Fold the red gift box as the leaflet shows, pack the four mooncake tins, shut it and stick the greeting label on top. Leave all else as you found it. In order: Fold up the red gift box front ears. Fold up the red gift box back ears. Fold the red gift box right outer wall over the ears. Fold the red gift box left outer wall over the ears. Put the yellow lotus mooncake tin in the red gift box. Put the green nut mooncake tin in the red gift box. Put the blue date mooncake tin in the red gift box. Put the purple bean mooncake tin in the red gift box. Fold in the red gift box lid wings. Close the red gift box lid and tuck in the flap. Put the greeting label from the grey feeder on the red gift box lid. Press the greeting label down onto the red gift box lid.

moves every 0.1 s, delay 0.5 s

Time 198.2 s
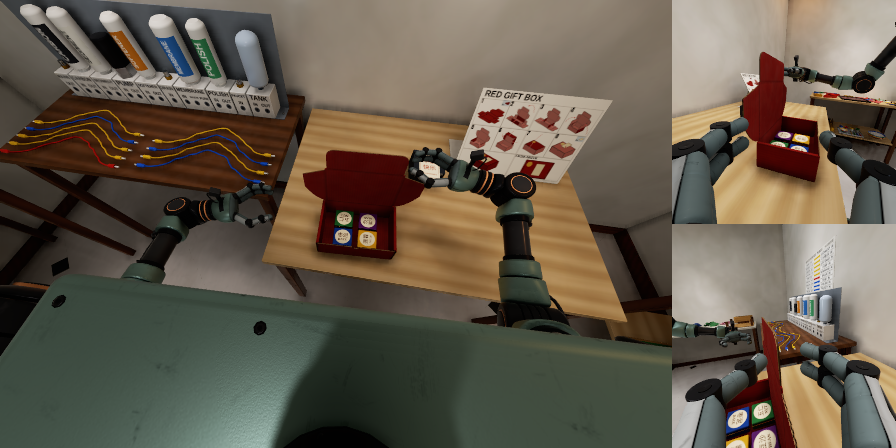C561 R555612355407501538538503593035t500473646i512526646m488526646e594617255 L452635340599500514514497401077t500548645i512453647m488453647e397613255

L530476522t500487500i500512500m500512500
L536471527i500512500m500512500
L537472528t500488500i500512500m500512500
L535473527t500489500i500512500m500512500
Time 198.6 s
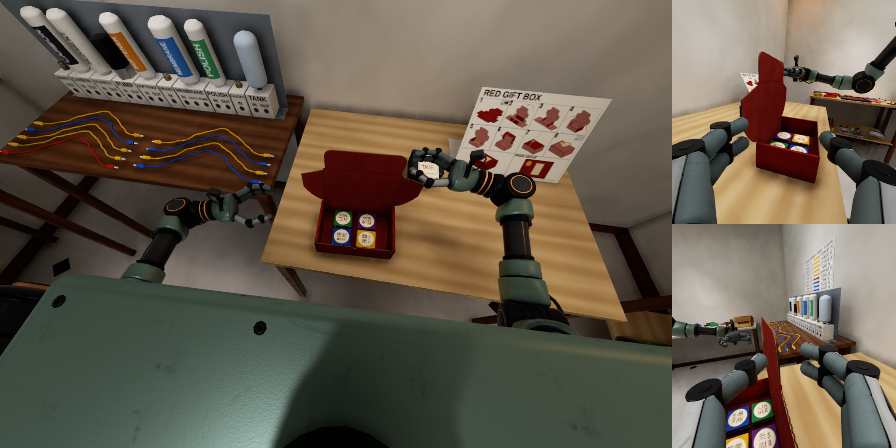C561 R554612355407501538538503593035t500473646i512526646m488526646e593617255 L451635340599500514514497401077t500548645i512453647m488453647e396613255

L535471527t500497500i500503500m500503500
L534471526t500498500i500502500m500502500
L533473525t500497499i500503499m500503499
L521483515t500490498i500508499m500508499
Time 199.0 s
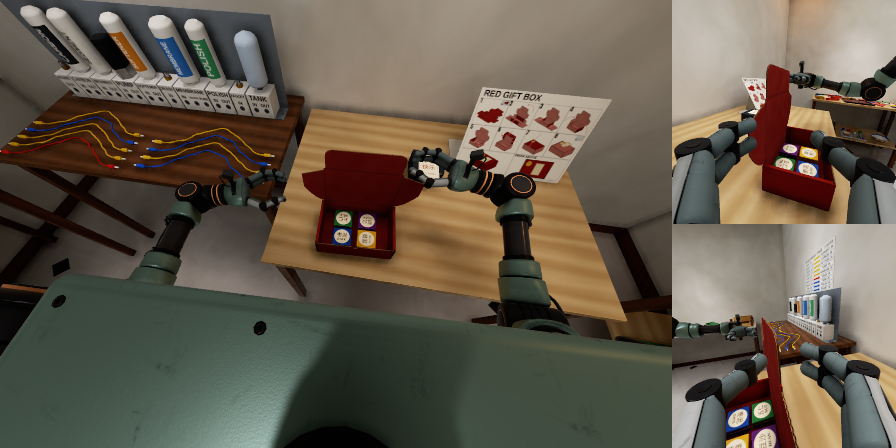C561 R554612355407500538538503593035t500473646i512526646m488526646e593617255 L465625350599500514514497401053t500535645i512465647m488465647e404616263

L506494504t500499500i500501500m500501500
Lt500494499i500505499m500505499
L498499498t500503501i500499500m500500501
Lt500502501
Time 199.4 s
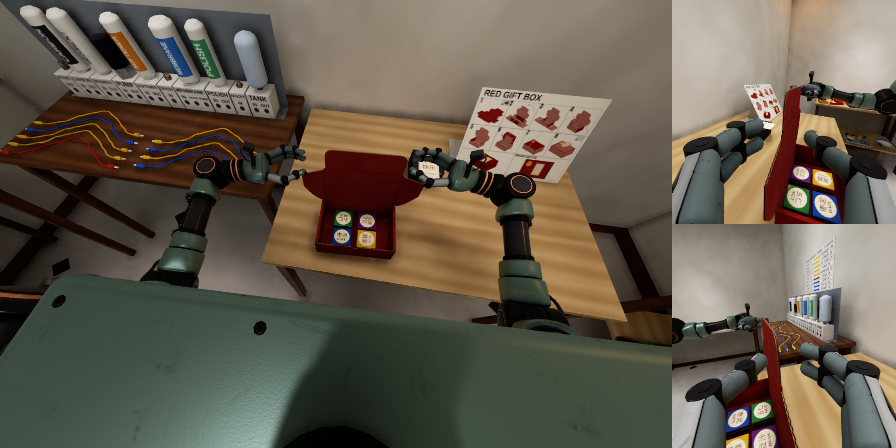C561 R554612355407501538538503593035t500473646i512526646m488526646e593617255 L478615361599500514514498401043t500530645i512470647m488470647e414618272

hold
R498499500t500506500i500496501m500496501 L504500499t500496501i500504501m500505500
R492499499 L510499497t500495500i500504501
R488499499t500506500i500495500m500495500 L514499496t500495500i500504500m500506500
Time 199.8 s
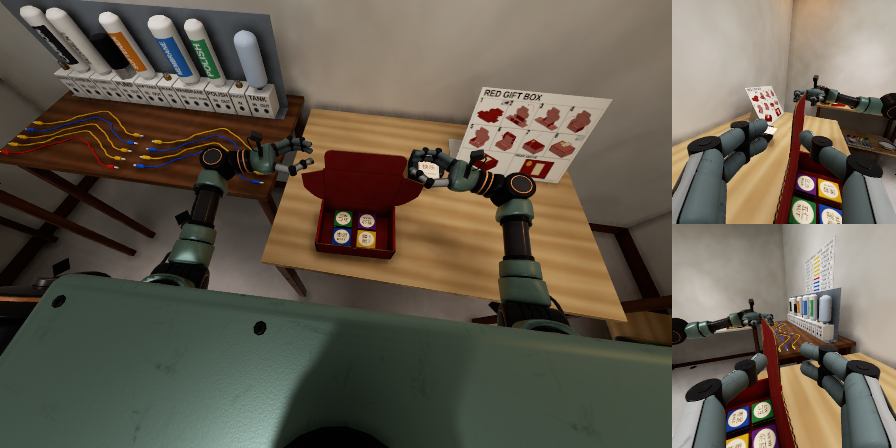C561 R554612355407500538538503593035t500473646i512526646m488526646e593617254 L481612363599500514514497401031t500524644i512475646m488475646e419618276

R487499499501500500500t500506500i500494500m500494500 L515499496t500494500i500505500m500505500
R487498500t500506500i500494500m500494500 L516499496501500500500t500495500i500506500m500505500
R487499500t500506500i500494500m500494500 L516499496t500495500m500506500
R487499500t500506500i500494500m500494500 L516499496t500494500i500505500m500506500
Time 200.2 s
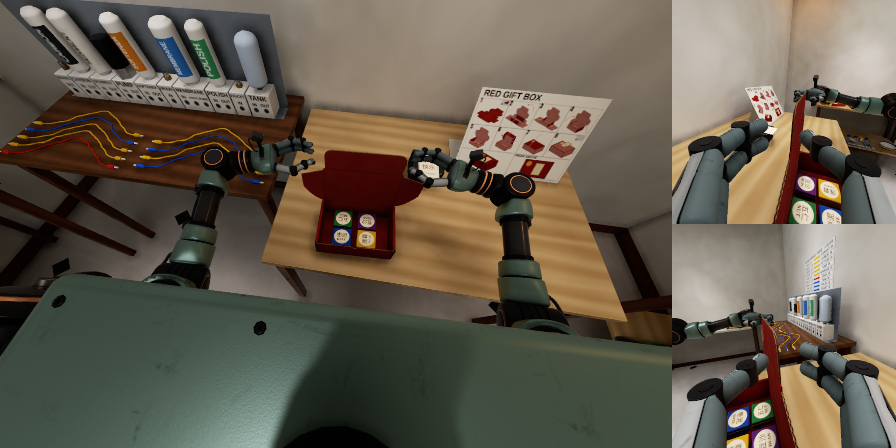C561 R553612355407500538538503593029t500477646i512523647m488523647e592617254 L483612363599500514514497401029t500523646i512477647m488478647e420619276

R487499500t500506500i500494500m500494500 L515499496t500495500i500506500m500506500
R489498499501499500500t500506500i500494500m500494500 L513499497t500494500i500506500m500506500
R492498499502499499500t500506500i500494500m500494500 L509499497502499500500t500495500i500506500m500506500
R496499499502500499500t500505500i500494500m500494500 L505499498t500495500i500506500m500506500
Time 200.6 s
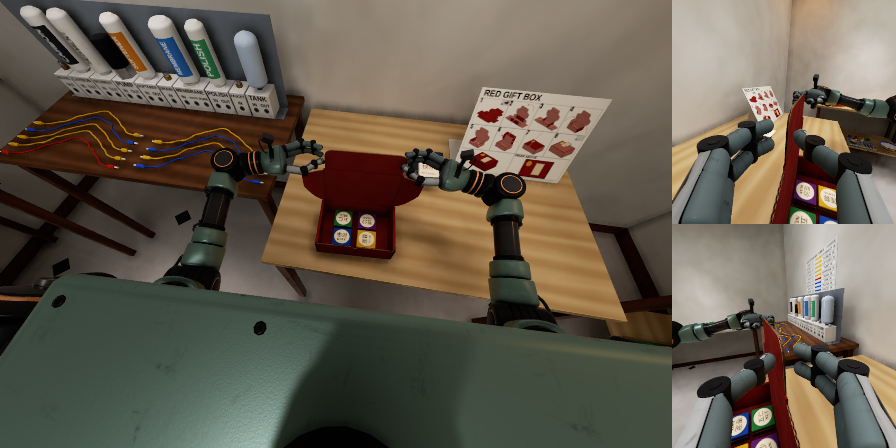C561 R548612355407500538538502593017t500483646i512517647m488518647e589619255 L489612362599500514514498401018t500518646i512482647m488483647e424620275

R498499499502500499500t500501499i500498499m500498499 L502499498502500501500t500495500i500506500m500503500
R499499498503500499500t500508495i500492496m500493496 L500499498503501501500t500499499i500501499m500502499
R499499498503500499500t500516491i500486493m500487493 L499499498503500500500t500492496i500507497m500509496
R499499498504500499500t500522488i500482491m500483492 L500499498504500500500t500484491i500513493m500515493
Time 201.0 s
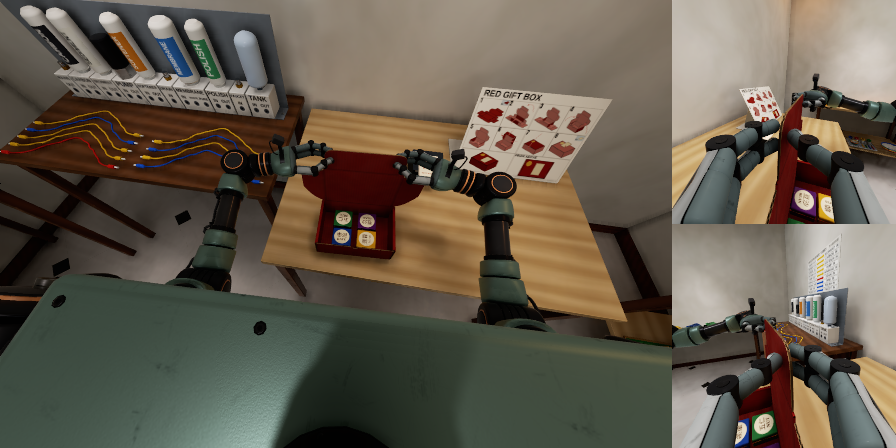C561 R543612355407500537537501593003t500491646i512511647m488511647e585620255 L496612361599500514514499401005t500511646i512488647m488490647e429622274

R500499497505500498500m500484492 L500499497506500501500t500478487i500517491m500518490
R499499494513500495500t500520489 L499499494514500502500t500479488m500517491
R499500490524500490500 L498500490526500504500
R499501486533500487500 L497501486534500505500i500517492
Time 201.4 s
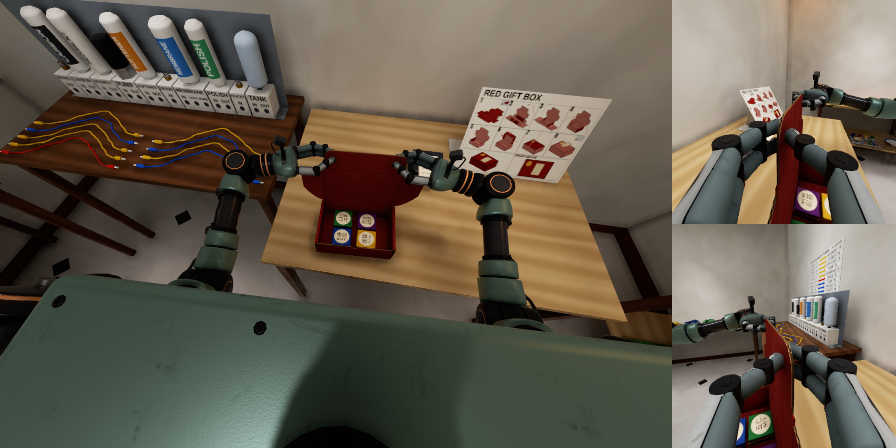C561 R542612355407500537537497593000t500493645i512509647m488508646e584620255 L496612361599500514514503401000t500509646i512491647m488492647e430622273

R498502485535500486500 L497501485537500506500
R498503485535500486500i500480490m500487493 L497502485537500506500
R498504484536500485500 L497504484538500506500
R498505483535501486500 L498506483537500506500i500520491m500514493
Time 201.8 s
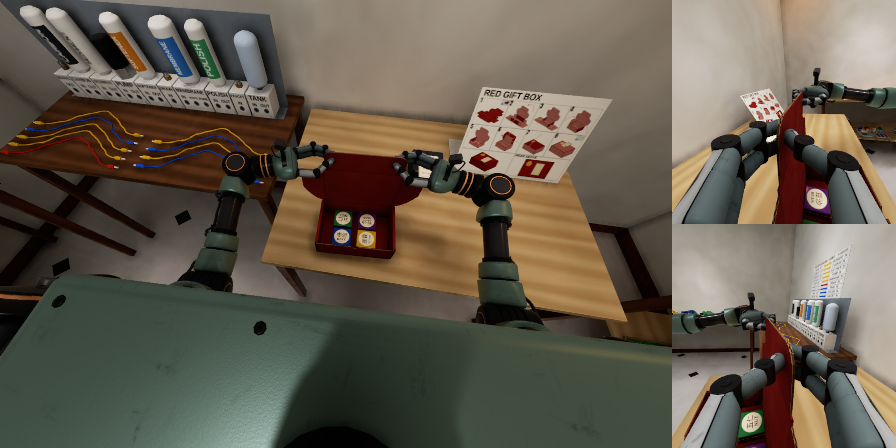C561 R542612353407500537536482591000t500494645i512509647m488507646e584621254 L496612359599500514514518403000t500507645i512492646m488494647e430622272

R498507481534501486500 L498507481537500506500
R498509480533500487500 L497510481536500505500
R498512480533500487500m500489495 L497512481535500505500
R498514484533500487500 L498514484534499506500
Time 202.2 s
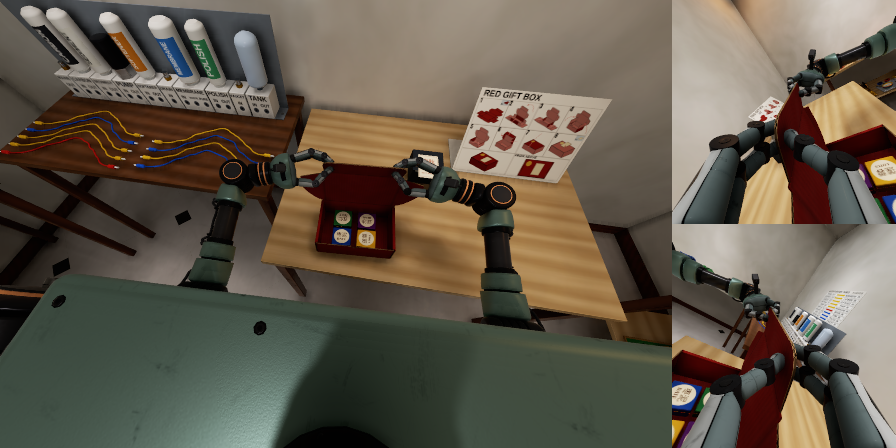C561 R541613348407500537528434570000t500494645i512511647m488506646e585622249 L495613353599500514511566426000t500507645i512490647m488496646e428624267

R498517488534500486500 L498518488536499506500
R499519494534501486500 L499520494536500506500
R500521500535501485500 L500522500537500506500
R500521506535501485500 L500522505537499506500
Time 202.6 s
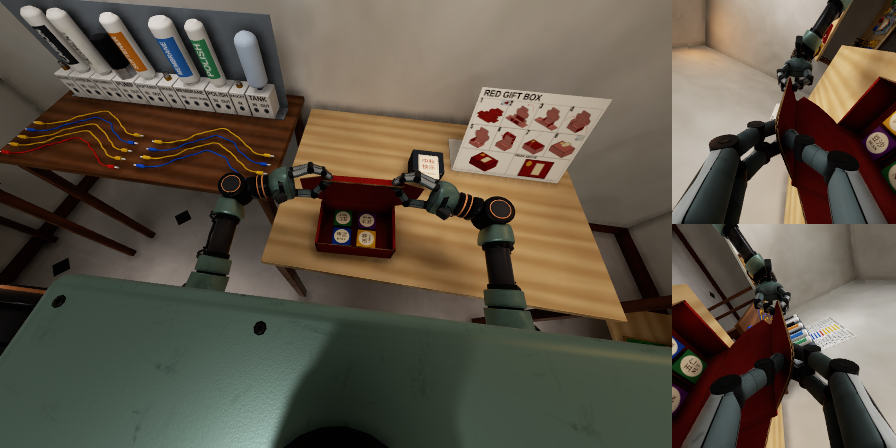C561 R540618339407499537510403524000t500493645i512510647m488505645e586623238 L494618345599499514504597475000t500507645i512490647m488496646e425625258

R501520510535500486500t500521488i500483492m500488494 L501521510537499506500
R501515509527500489500 L501516509529500505500i500516493m500516492
R500507505514501494500 L500509505515500503500
Ri500485493m500485493 Lm500518491
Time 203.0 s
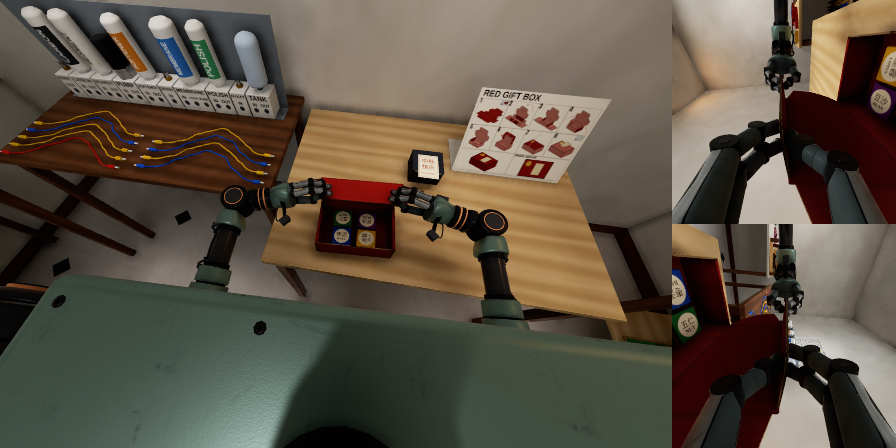C561 R540626337407499537490404474000t500493645i512508646m488506646e584624236 L494626342599500513497596527000t500507645i512492646m488494647e426626255

L500502499500499501500
hold
hold
R500500500
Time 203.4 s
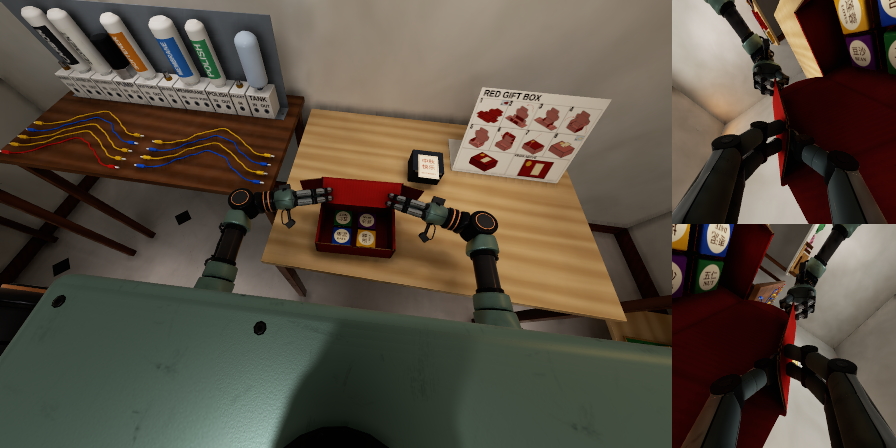C561 R541632340407499537478422442000t500493645i512507645m488508646e582624240 L495632345599499513492578562000t500508645i512493646m488493647e428626258

Rt500522487i500486494
R500501500
hold
L499501500
hold
R500500500
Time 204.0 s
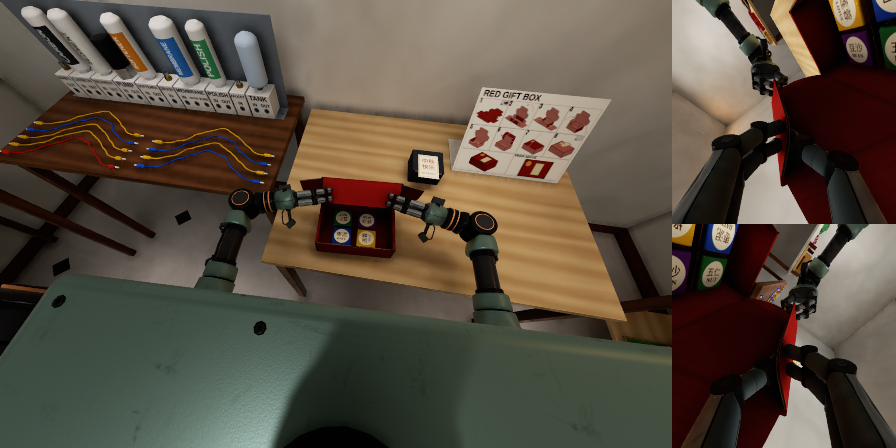C561 R541633340407499537477422441000t500493645i512507645m488507646e582624240 L495632345599499514492577563000t500507645i512493646m488493647e429626258

R500499500498500500500t500517491i500489496m500489496 L499500500497500500500t500484492i500510496m500514494
R500495498491500503500t500506498i500496499m500496499 L499496498490500499500t500494497i500504498m500505498
R500491497482500507500t500499500i500501500m500501500 L499492496481500498500t500501500i500499500m500499500
R499488496477500509500t500498500i500502500m500502500 L499489496475500497500t500502500i500498500m500498500
R499486497476500509500t500497499i500503499m500503499 L500487497473500496500t500503500i500497500m500497500
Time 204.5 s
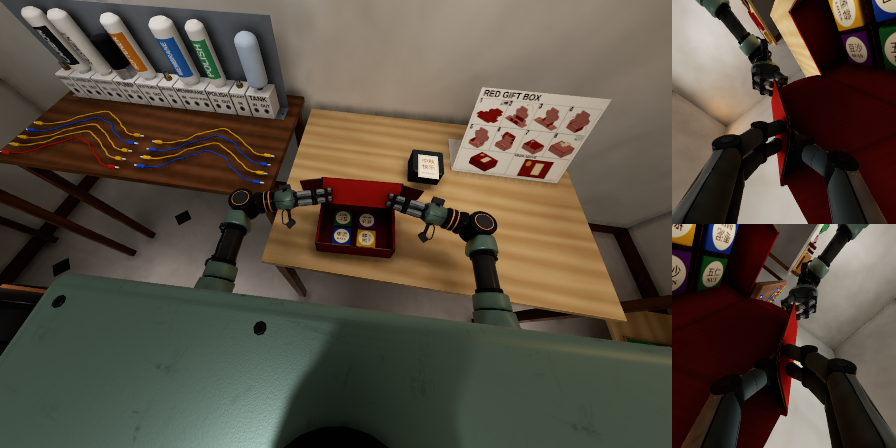C561 R541633340407499537477422441000t500493645i512507645m488508646e582624241 L494632345599499514491577563000t500508645i512494646m488493647e428626259

R499486499475500510500t500496500i500504500m500504500 L500486499472500496500t500504500i500496500m500496500
R501487501474500511500t500488499i500514500m500512500 L499486501471500496500t500511500i500487500m500488500
R505487501473500511500t500484500i500520500m500515501 L496487502471500496500t500515500i500481500m500485500
R510489500476500510500i500520500 L490489503474500496500i500485500
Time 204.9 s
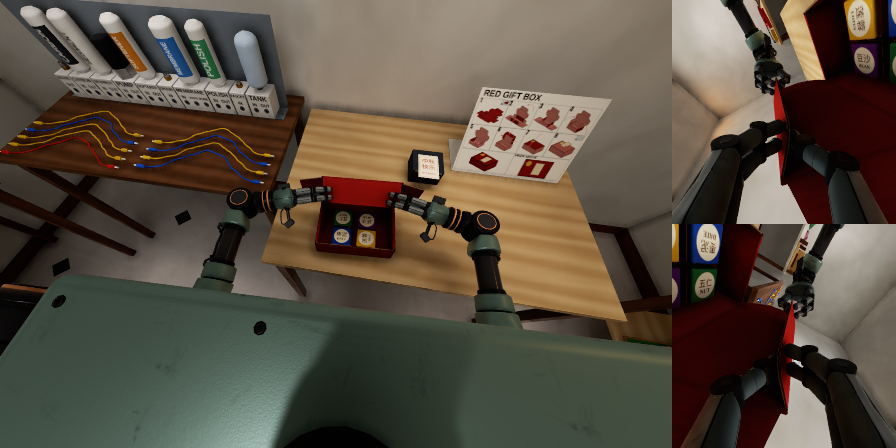C561 R541630339407500537484410460001t500490646i512509646m488509646e583624239 L494630344599500514494590544002t500510646i512491646m488491647e427626257

R521491499479500508500i500508500 L479491504478500496500i500493500
R530494498483500507500t500498500i500499501 L470494504482500497500i500499501
R534495497484500506500 L465495505484500497500t500501500i500502501
R534496499483500506500 L466495507483499498500i500502500
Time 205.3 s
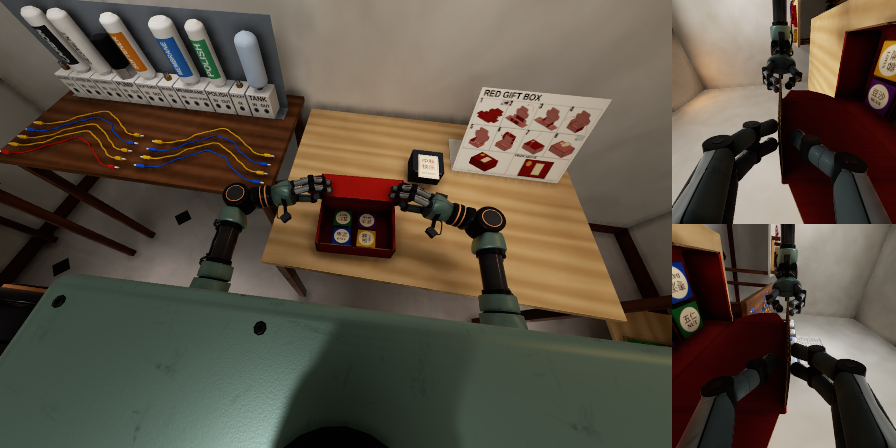C561 R541624339407500537499400497024t500479645i512521646m488519646e585623238 L494624345599500514499600503023t500520646i512479646m488481647e426625257

R534497509476501506500i500498500 L469497516475499500500
R535499519468502505500 L471498527467498503500
R531502523464502504500 L475502531464498504500
R527507521462502504500 L478507528463498504500
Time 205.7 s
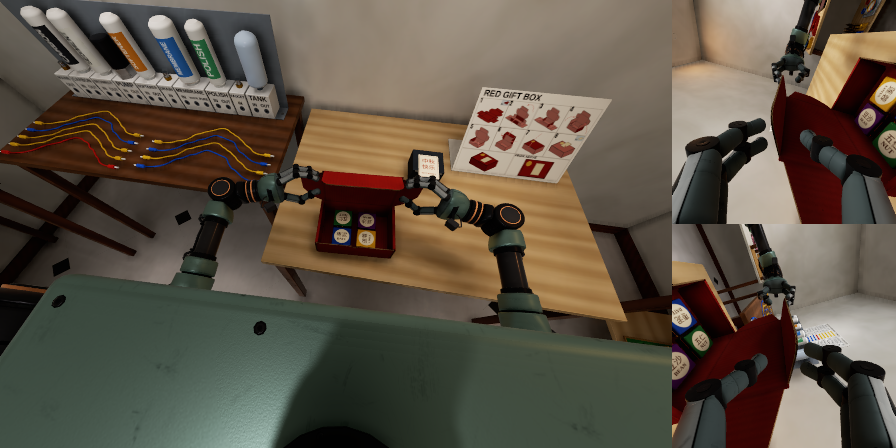C561 R553622339407500537510404525037t500473646i512528647m488526647e595619238 L482622347599500514504596473036t500527646i512473647m488474647e415622260

R520516515462503504500 L484516519462498505500
R513525508462503504500 L489525512462497505500
R505533503462502504500 L495533505463497505500
R501536501464502504500 L499536501465498504500
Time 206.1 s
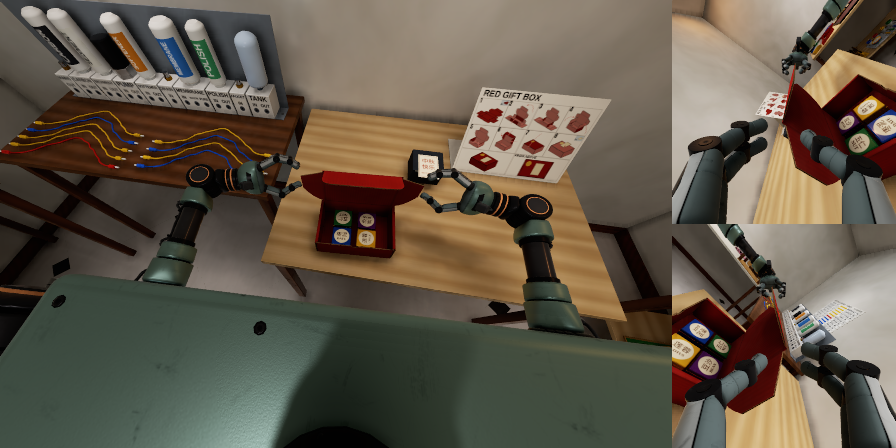C561 R568622345408510537517424563036t500473646i512526647m488526647e603614247 L470622357599510514502576435035t500527646i512474647m488474647e408617269

R499523500478502502500 L501524499478499503500
R499508499
L500499498499500501500
hold
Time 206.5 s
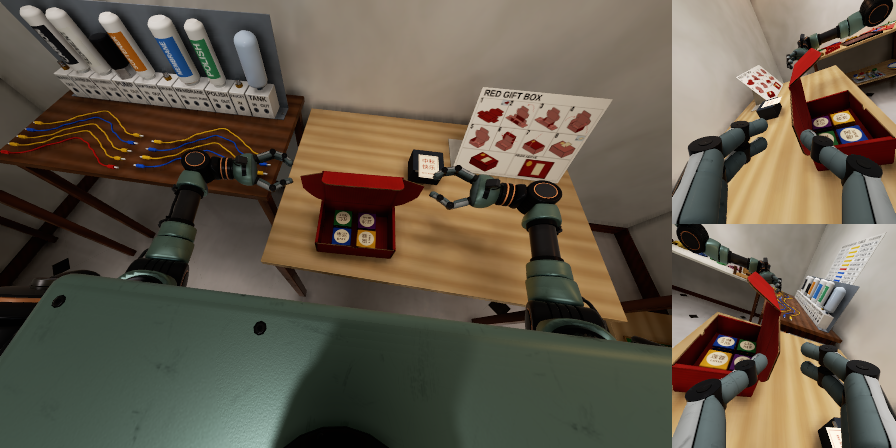C561 R574633350408523531524472593036t500473646i512526647m488526647e601611257 L464632363597523508501529404035t500527646i512474647m488474647e411614279

hold
hold
L499500500
R500498499 L499499500
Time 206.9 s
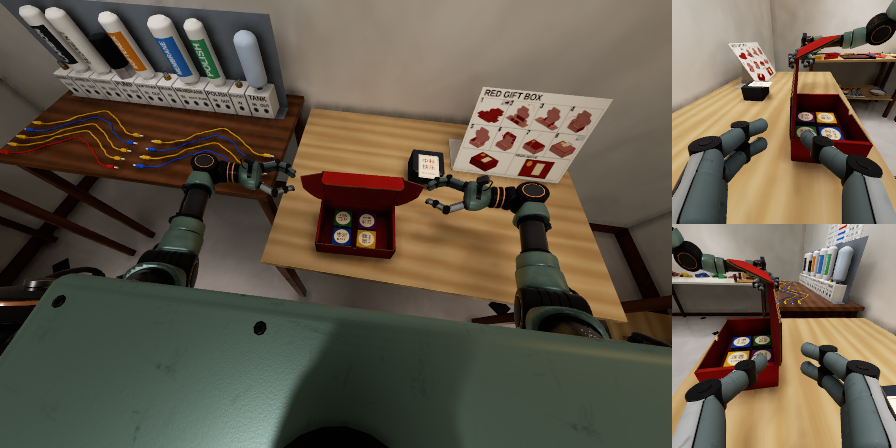C561 R574639350408527527526491596036t500473646i512526647m488526647e599611260 L465639363596527504501509400035t500527646i512474647m488474647e414614281

hold
L500499499
hold
hold
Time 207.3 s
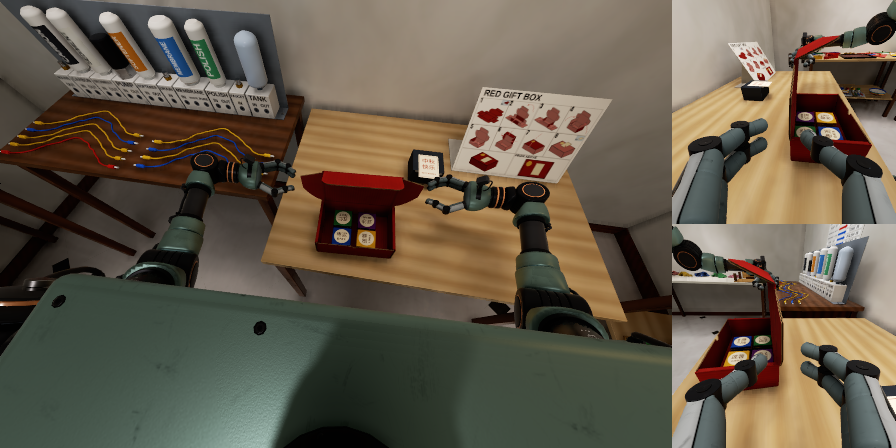C561 R574639350408527527526491596036t500473646i512526647m488526647e599611260 L465639363596527504501510400035t500527646i512474647m488474647e414614282

R490501501t500505500i500495500m500495500 L510500498500499500500t500495500i500505500m500506500
R479502503 L520502496
R475503504499500500500t500505500i500495500m500495500 L525503495499498500500t500495500i500505500m500506500
R477503504t500505500i500495500m500495500 L524503495t500495500i500505500m500506500
R482502502t500505500i500495500m500495500 L518502496t500495500i500505500m500506500
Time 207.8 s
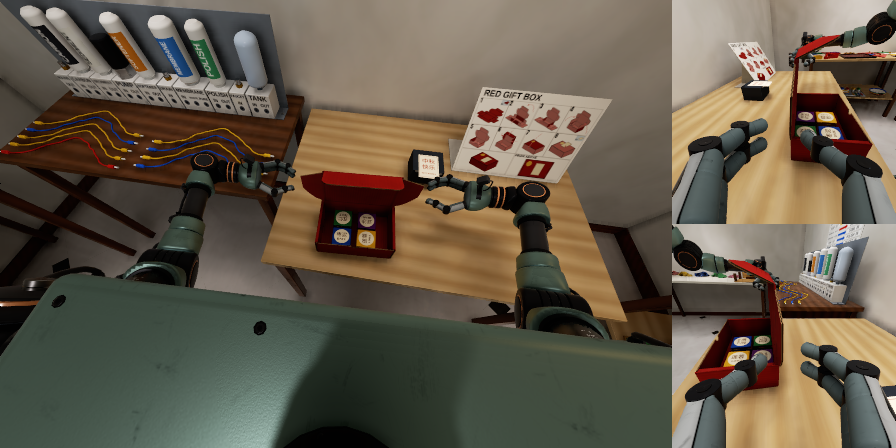C561 R574639350408527527526491596036t500473646i512526647m488526647e600611260 L465639364596527504501510400035t500527646i512474647m488474647e414614282

R487501501t500505500i500495500m500495500 L512501497500499501500t500495500i500505500m500506500
R494500500t500505500i500495500m500495500 L505500497t500495500i500505500m500506500
R498499499t500505500i500495500m500495500 L502499498500499500500t500495500i500505500m500506500
Rt500505500i500494500m500495500 L500499499t500495500i500505500m500506500
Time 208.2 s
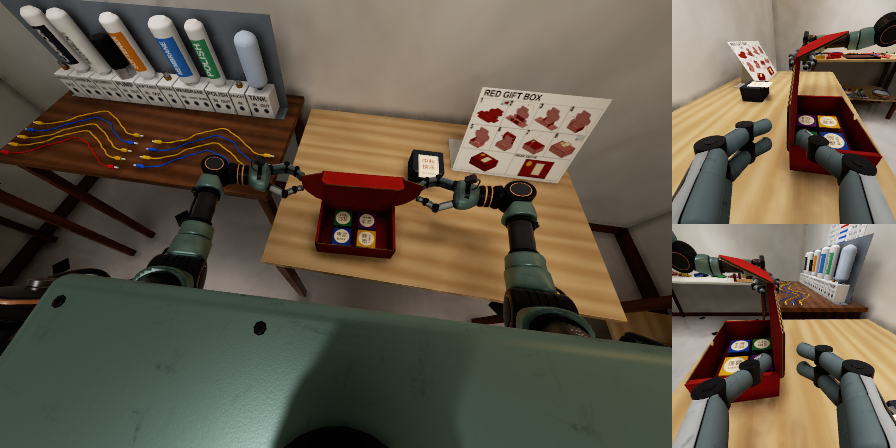C561 R566640352408527527526491596026t500478646i512521647m488521647e596613260 L473640362596527506503509400025t500521646i512479647m488480647e417616280

R500499499500501499500t500505500i500494500m500495500 Lt500495500i500505500m500506500
R500499499t500505500i500494500m500495500 Lt500495500i500505500m500506499
R500499498t500505500i500494500m500494500 L500499498500499500500t500495500i500505500
Rt500501500i500495500m500494500 Lt500499500i500505500m500501499
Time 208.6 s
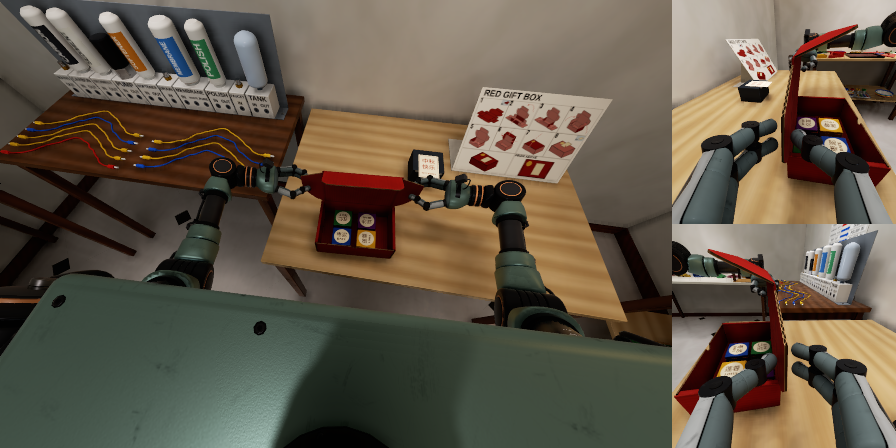C561 R561641352408527527526491596012t500485646i512515647m488514647e592615261 L477641361596528507505508400010t500514646i512486647m488488647e420618278

Rt500503498i500497498m500498498 Lt500497498i500501499m500504498
R499498498499501500500t500507496i500495497m500496497 L500499498499499501500t500493496i500504497m500507497
R498499496498504499500t500512494i500493496m500494496 L500499496498497502500t500489495i500506497m500510496
R497499490496511496500 L501499490497489504500t500489495i500507497
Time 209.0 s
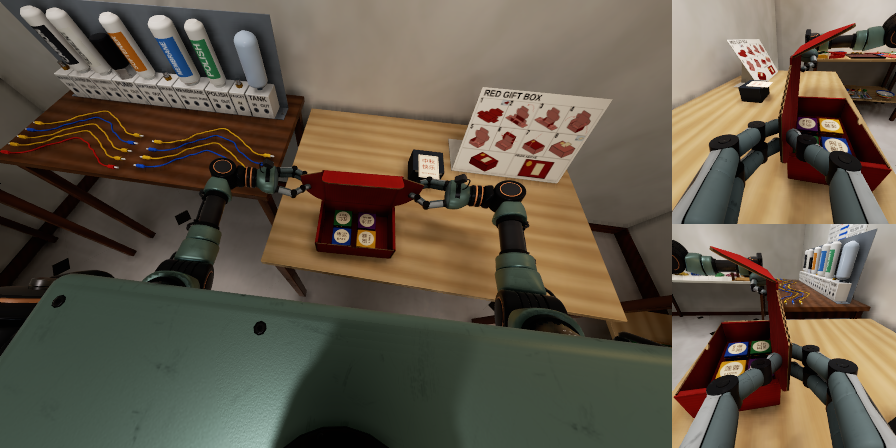C561 R561641352408528528526491596002t500490646i512509647m488509647e592615260 L477641362596528507505508400001t500510646i512491647m488493647e420618278

R495499484494518494500m500493497 L502499483495481506500m500510496
R491499479492524495500t500509496i500493497 L505499478493476507500
R487499480491527497500m500491496 L509500478492473506500m500512495
R484499483491528500500 L513500480492472502500t500491496i500505498
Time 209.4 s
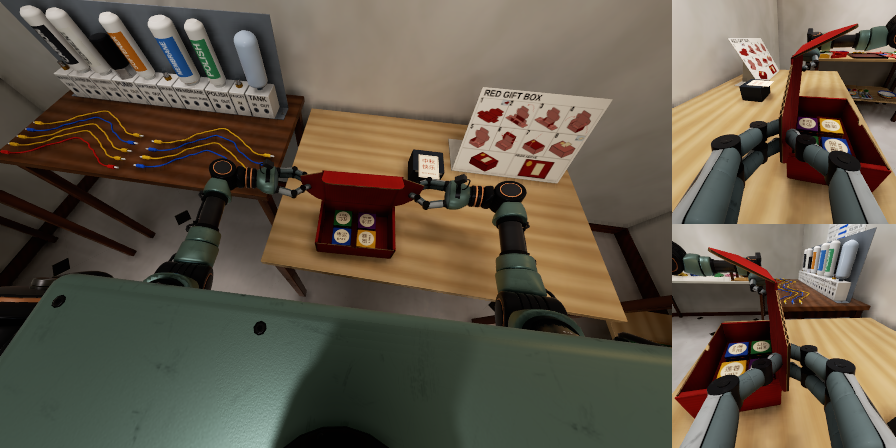C562 R561641352409529530529493595000t500491645i512507646m488507646e593616258 L477641361595529509508507401000t500509645i512493646m488493647e420619275

R480500485492528503500 L516500481491472498500
R478501487491526508500 L517501483489474493500
R477502490489524514500 L519502486486477489500
R478503493487520518500 L520503490484480485500
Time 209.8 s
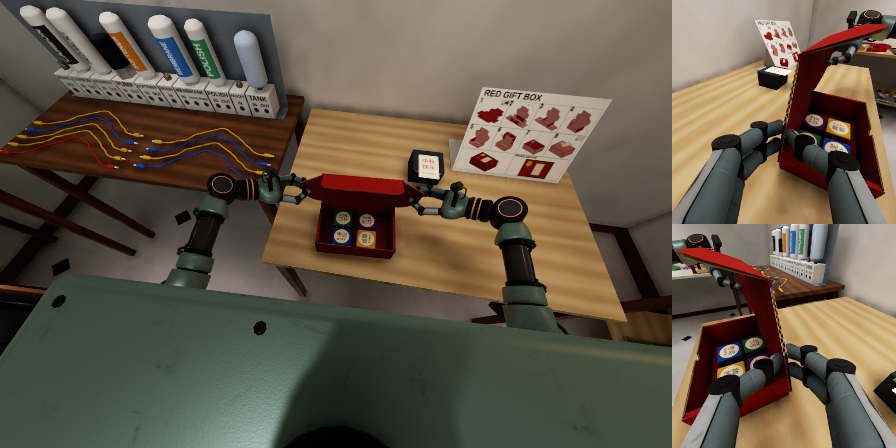C561 R559641346425540552557500582000t500493644i512507646m488509647e594620236 L479641355584540535538501408000t500507645i512493646m488492647e417623256

R480503496486517521500 L519503493482483483500
R481505497486514522500 L517505494482485481500
R481506498488511522500 L515506495484488481500
R482510494496507519500 L513509491492493482500
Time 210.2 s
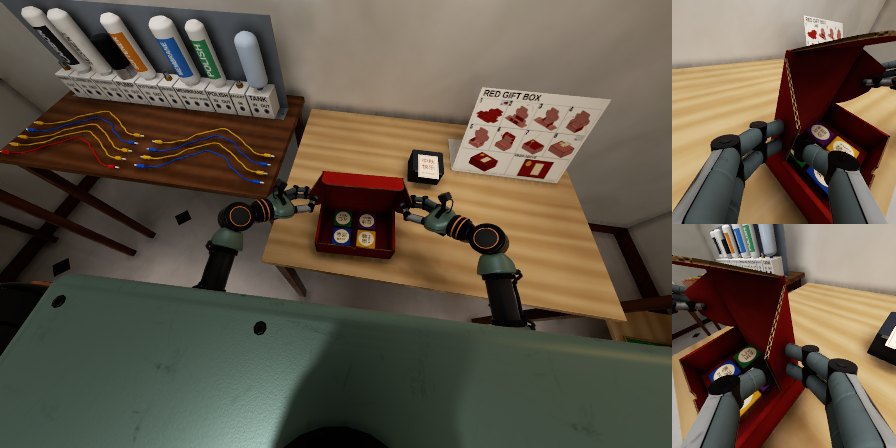C561 R551641341445542572583517554000t500491645i512508646m488509646e581624221 L485641349570542558569483430000t500509645i512493645m488492647e431626237

R485514490506502513500 L510514487503498485500t500485493i500511496m500520493
R489518487513499507500 L506518485511501490500
R492518488516497503500 L504518487516503494500
R493519490516495499500 L503519489517504497500
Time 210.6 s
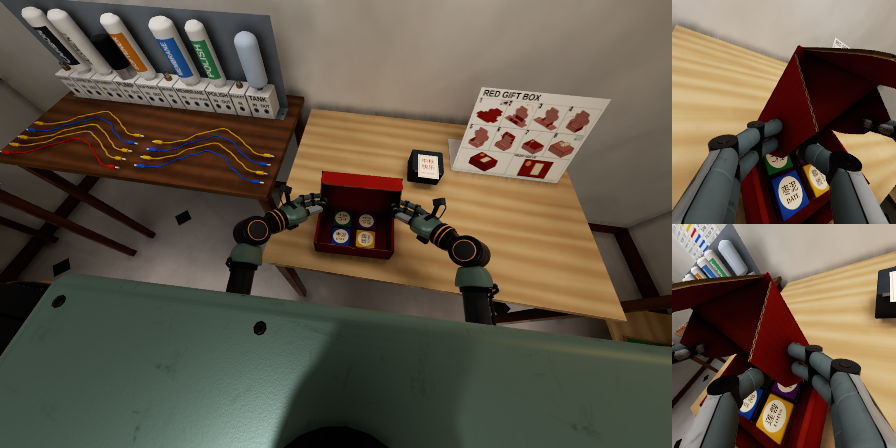C561 R545642340452540578584547527009t500490646i512514648m488518648e567625216 L490642346564540566576453455010t500513647i512488647m488484649e445625229

R495519492517494496500 L501518491518505500500
R497519493517494493500 L500518493519505503500
R500517495518495489500 L497516495521505507500
R503515496518495484500 L494513497523505512500
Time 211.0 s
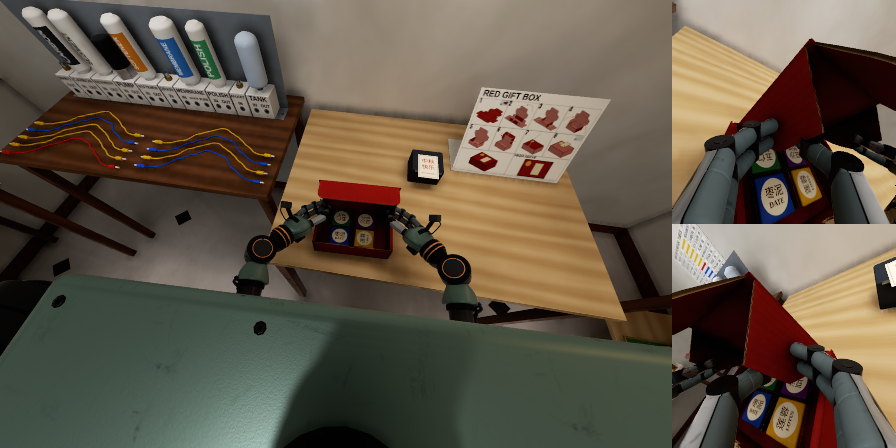C561 R543647336454522586582547532012t500489646i512515648m488522649e562623208 L491647342564523573573452451015t500516648i512485647m488481650e446623221

R504510497515495486500 L495508499519504511500
R501504499507496493500 L498502501509503505500
Rt500510496i500486495m500485495 L501499500t500489495i500514495
hold
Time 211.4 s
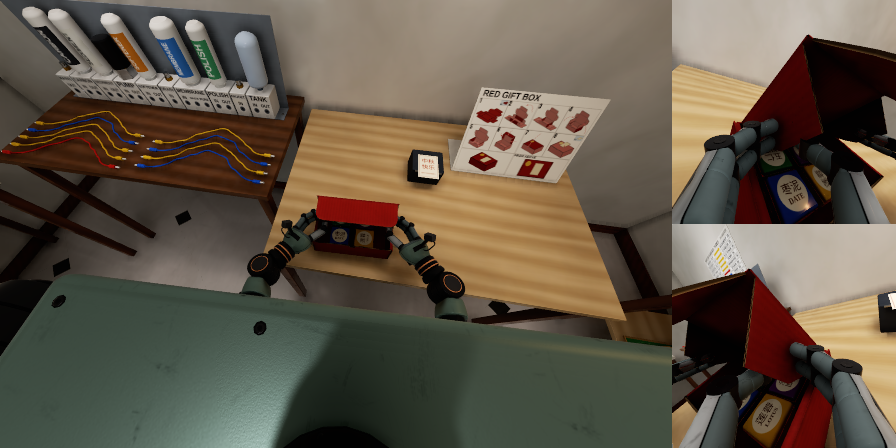C561 R544652332453508588586529543010t500490645i512514648m488520649e562623206 L490653338565508576574469440012t500514647i512486647m488483650e444622220

Rm500487496
Rt500505498i500494498m500494498
R500501499t500499500i500501500m500501500
Rt500498500i500502500m500502500
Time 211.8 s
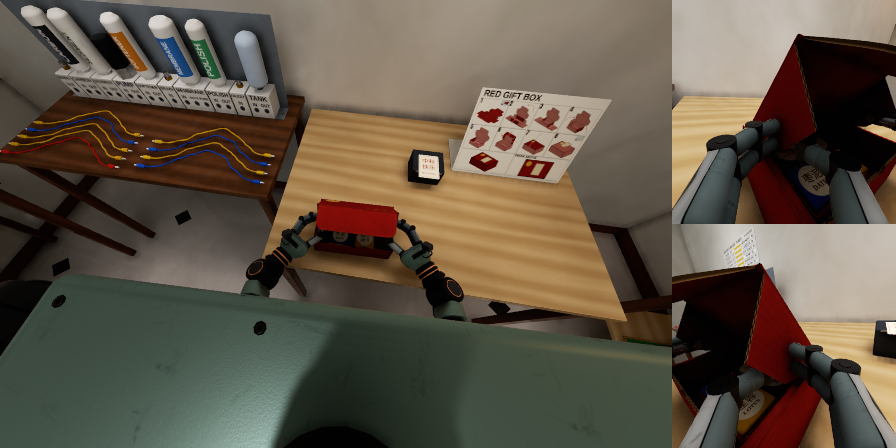C561 R545655331452501588587508548006t500491645i512513648m488516649e565623207 L488656337566501575575491434005t500509645i512487647m488486649e441623221

R501501500t500497500i500503500m500502500
R501501500t500497500i500504500m500503500
R501501500t500491500i500507499m500507499
R501500498t500483500i500516498m500514497
R501500495t500477500i500525497m500523496
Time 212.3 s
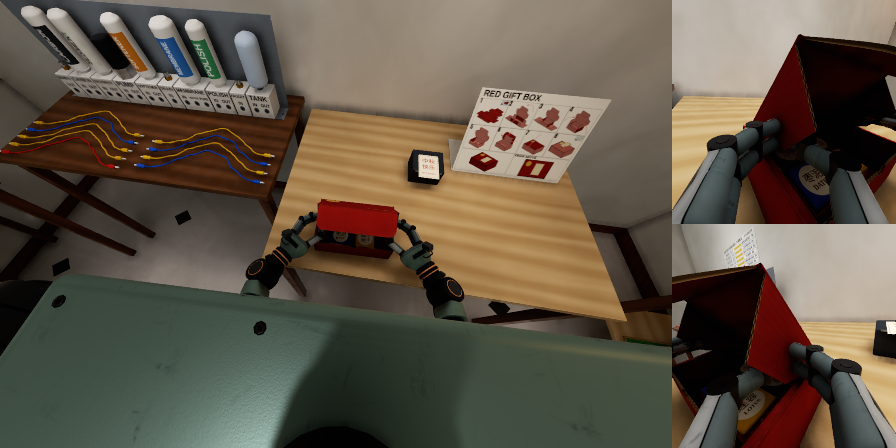C561 R546655331451501587587508548009t500490645i512514648m488517649e565623207 L488656337566501575575491434005t500509645i512488647m488486649e441623221

R500500489t500474500i500525499m500526497
R499501484t500480500i500517500m500516500
R500501482i500508501m500507501
R501501481m500500501
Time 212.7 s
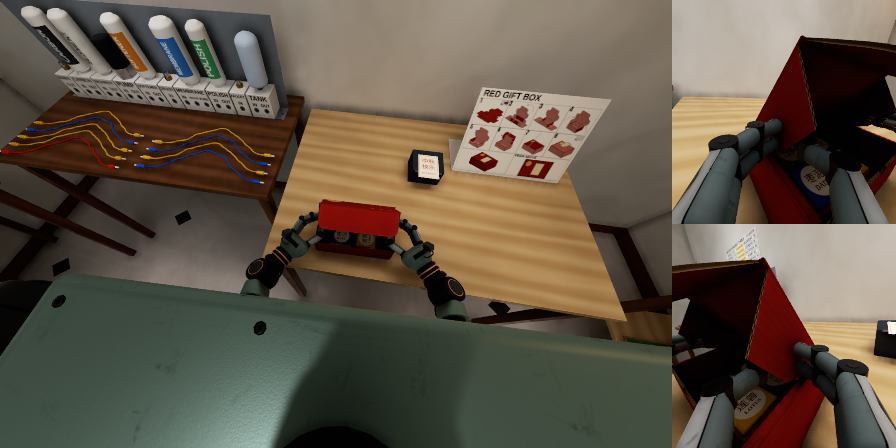C561 R546656330450501587586508550027t500480645i512523647m488525648e566623208 L488656337566501575574491434003t500509645i512491647m488487649e440623221

R508499482
R519497483
R527496483i500499500
R529495484
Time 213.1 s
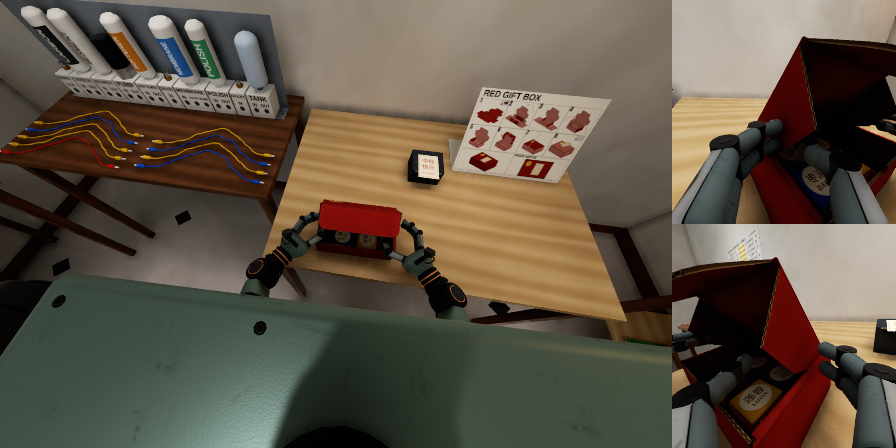C561 R546656325450501587586508550076t500454646i512547646m488548646e567621203 L488656337567501574574491434003t500509645i512491647m488487649e440623222

R524482491498495498500
R516462502493487494500
R509450509490481491500
R505448512490479490500
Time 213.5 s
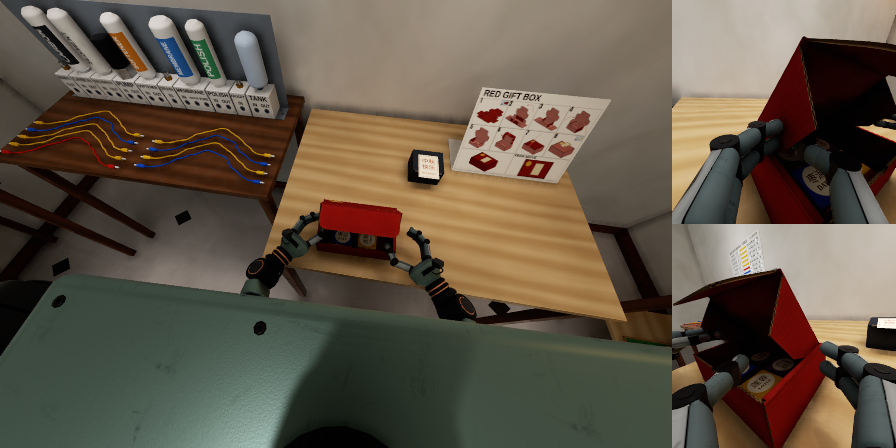C561 R553656317450501586586508550078t500452646i512547647m488547646e575618197 L488656337567501574574492433003t500510645i512491647m488488649e441623222

R500451513490479490500
R492458513489479490500 Lt500490496m500515494
R484468513489479490500
R477480513490481491500
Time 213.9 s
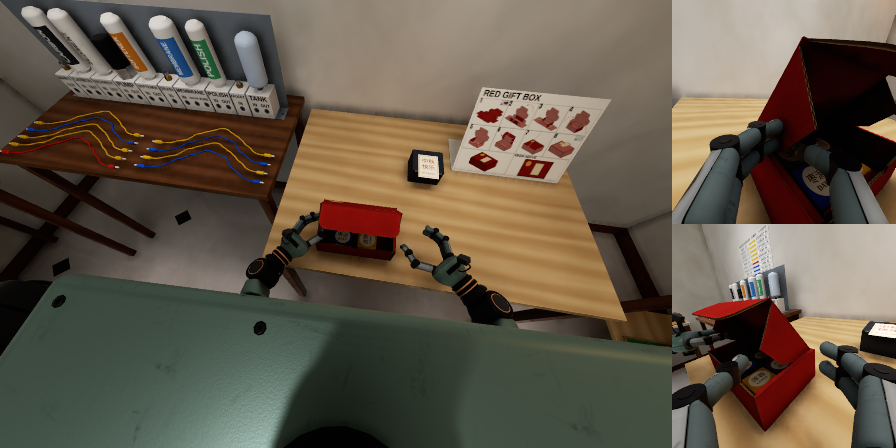C561 R560642317436513576577507563077t500452646i512547647m488547646e600607198 L488656337567501574574492433003t500510645i512491647m488488649e440623222

R471488514490482491500
R466496514490483491500
R463500514491483491500
R460504513491483491500
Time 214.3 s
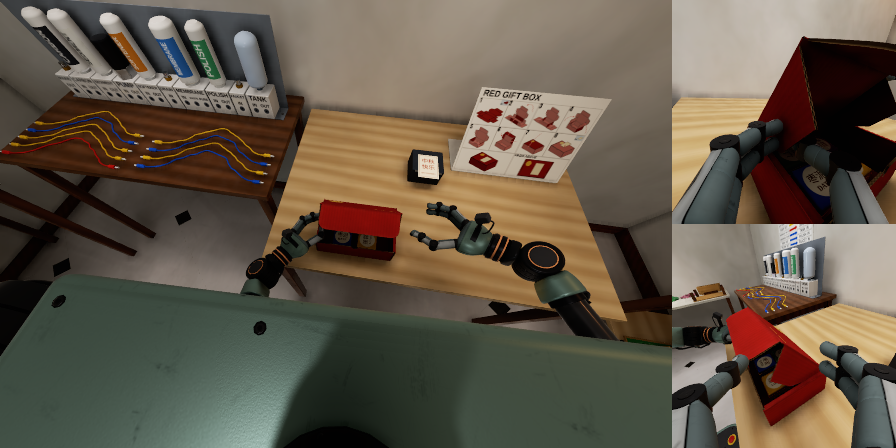C561 R558626321421532553557507582077t500452646i512547647m488547646e617598210 L488656337567501574574492433003t500510645i512491646m488488649e440623221

R458506513490483491500
R462509511491484492500
R473512506494488495500
R486516502497494497500
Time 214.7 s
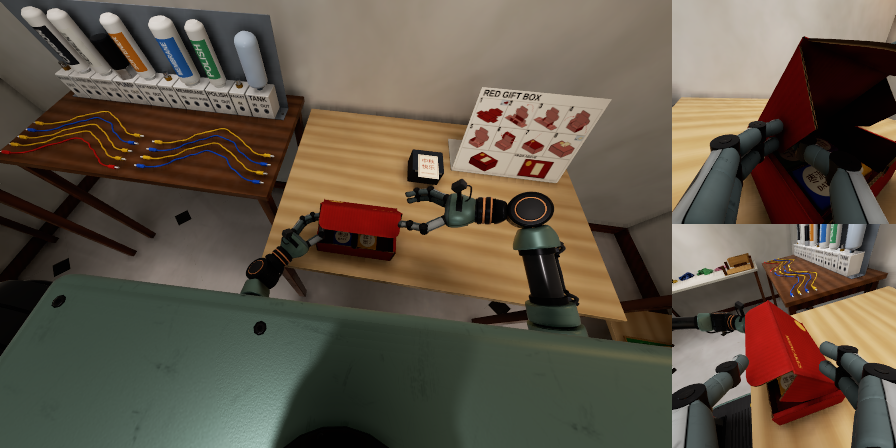C561 R545623327416548526536514592077t500452646i512547647m488547646e601616232 L488656337567501574574492433003t500510645i512491646m488488649e440623221

R496519499
R500516499
hold
R500501499
